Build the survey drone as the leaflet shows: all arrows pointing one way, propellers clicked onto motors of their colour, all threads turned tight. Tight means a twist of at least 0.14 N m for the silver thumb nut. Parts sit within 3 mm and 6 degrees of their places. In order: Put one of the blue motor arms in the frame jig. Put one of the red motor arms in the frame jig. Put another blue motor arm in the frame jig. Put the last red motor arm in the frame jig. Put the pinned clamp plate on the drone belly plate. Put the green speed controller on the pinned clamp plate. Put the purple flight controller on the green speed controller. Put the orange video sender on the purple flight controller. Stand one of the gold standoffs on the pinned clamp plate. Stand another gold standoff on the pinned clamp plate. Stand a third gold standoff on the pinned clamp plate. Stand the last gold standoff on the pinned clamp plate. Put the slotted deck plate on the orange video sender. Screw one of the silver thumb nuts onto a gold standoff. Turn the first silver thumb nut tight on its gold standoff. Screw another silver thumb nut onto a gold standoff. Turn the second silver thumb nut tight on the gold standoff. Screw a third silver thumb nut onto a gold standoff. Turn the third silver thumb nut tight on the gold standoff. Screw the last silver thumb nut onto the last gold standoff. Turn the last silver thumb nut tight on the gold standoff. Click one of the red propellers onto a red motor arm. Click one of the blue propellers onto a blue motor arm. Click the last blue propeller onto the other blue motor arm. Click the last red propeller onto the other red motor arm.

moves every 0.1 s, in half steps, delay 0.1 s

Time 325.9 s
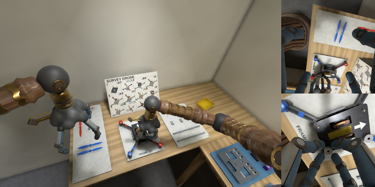C543 R518694364500600500557500582029t500476679i524500679m500524678r475499679e620647362 L437636330500600500403500523150t500585679i585500679m500415679r415500679e372571249

R502498499498394501500
R502496499498396501500r500501500e506438538
R503498498500398500500
R503498498500400500500
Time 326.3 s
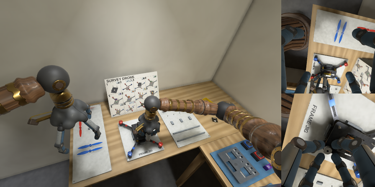C543 R518694364500600500480500598029t500476679i525500679m500524678r475500679e622633371 L437636330500600500403500523150t500585679i585500679m500415679r415500679e372571249

R502498499497400500500e500444530
R503498500498398501500
R504498499500398500500e496446525
R503498498500402500500
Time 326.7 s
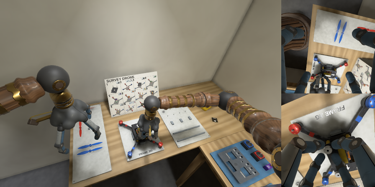C543 R518694364500600500417500555029t500476679i525500679m500524678r475500679e622621377 L437636330500600500403500523150t500585679i585500679m500415679r415500679e372571249

R502498499500404500500e493450520
R502498499500402500500
R503498500500402500500
R503500498498404501500e491456514
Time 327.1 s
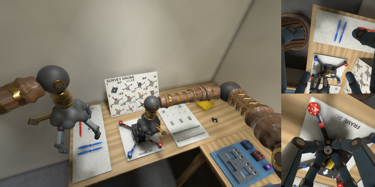C543 R518694364500600501401500483029t500476679i525500679m500524678r475500679e620610381 L437636330500600500403500523150t500585679i585500679m500415679r415500679e372571249

R503498498498404501500
R503498500500402500500
R502498499500402500500
R502498499500404500500e486460511
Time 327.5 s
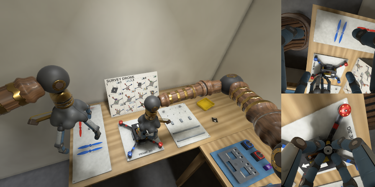C543 R518694364500600500440500420029t500476679i525500679m500524678r475500679e618601384 L437636330500600500403500523150t500585679i585500679m500415679r415500679e372571249

R503498498500404500500
R502498499500402500500
R504500499500402500500e488466507
R504498499500404500500
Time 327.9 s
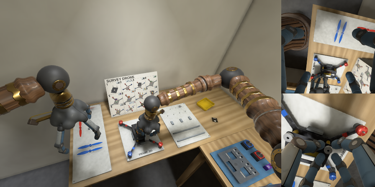C543 R518694364500600500510500401029t500476679i525500679m500524678r475500679e615592386 L437636330500600500403500523150t500585679i585500679m500415679r415500679e372571249

R502498499498404501500e486466505
R502500499498402501500
R502500499501404502500
R503500498501406502500e482470503
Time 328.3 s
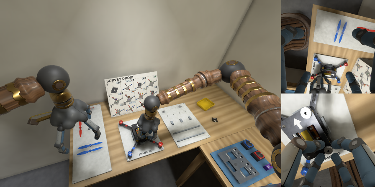C543 R518695364500600500575500434029t500476679i525500679m500524678r475500679e612585387 L437636330500600500403500523150t500585679i585500679m500415679r415500679e372571249

R504498499500408500500
R503498500500434500500
Rt500499500
R503500498498496501500
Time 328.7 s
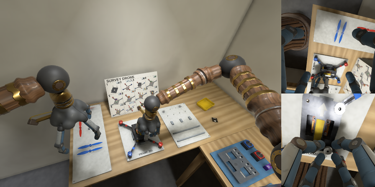C543 R518695364500600500599500484029t500476679i525500679m500524678r475500679e610581387 L437636330500600500403500523150t500585679i585500679m500415679r415500679e372571249

hold
hold
R500498497500498500500t500501500i499500500r501500500
R499498498500494500500t500504500i495500500m500496500r505500500
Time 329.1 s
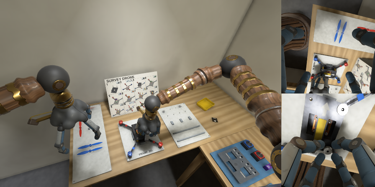C543 R518695364500600500599500485030t500475679i525500679m500524678r475500679e610581387 L437636330500600500403500523150t500585679i585500679m500415679r415500679e372571249

Rt500504500
R502500499500500500500t500504500i495500500m500496500r506500500
R503500498500504500500t500504500i494500500m500495500r506500500
Rt500504500i495500500m500495500r506500500
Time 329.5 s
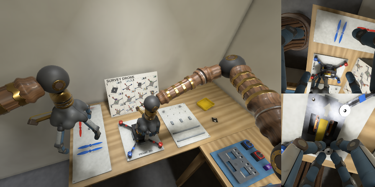C543 R518695364500600500599500487022t500480679i520500679m500521679r480500679e610581387 L437636330500600500403500523150t500585679i585500679m500415679r415500679e372571249

R503498498500502500500t500504500i499500499m500495500r506500499
R502498499500508500500t500505500m500500499r501500499
R502500499500542500500t500502499i493500497m500495498r506500497
R502500499501576502500t500504497i488500495m500490495r510500495e509520498
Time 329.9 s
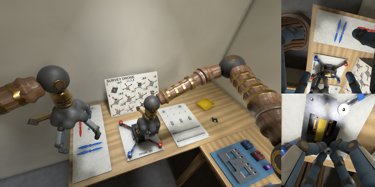C543 R518695364500600499598500479017t500483680i519500679m500520680r482501680e611582387 L437636330500600500403500523150t500585679i585500679m500415679r415500679e372571249

R504500499502592499500t500504496i487501494m499488494r511499494
R504500499500596500500t500506497i487501494m499488494r512499494
R502500499500598500500t500507496i486502493m499488493r513500493
R502500499500598500500e509532496
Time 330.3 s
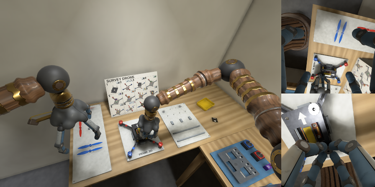C543 R518695364500600500561500420015t500483678i517499679m500518679r483500679e614589386 L437636330500600500403500523150t500585679i585500679m500415679r415500679e372571249

R502500499500596500500i487503493
R502500499502596499500
R502500499502598499500
R500500497500598500500e510536493
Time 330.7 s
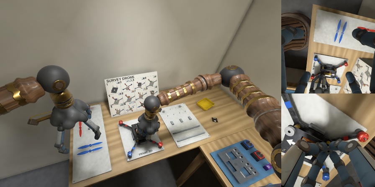C543 R518695364501600500490500400015t500484678i517499679m501518679r484500679e616597385 L437636330500600500403500523150t500585679i585500679m500415679r415500679e372571249

R502500496501598502500
R502500499501598502500
R502500499500596500500
R502500499500596500500e506542488
